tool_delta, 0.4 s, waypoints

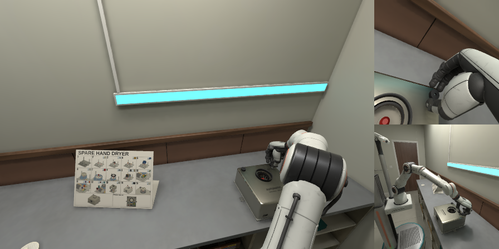R 501 635 709, 1 100 3, 12 -4 99, 27, tips 21 43 177, 34 91 178, 9 91 178, -14 57 93, -30 56 85. Base. Camera 776, 0 47 88, 100 0 0

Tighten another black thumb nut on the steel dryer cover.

R498500500500500500501t500499500i500500500m500500500r500500500l500500500
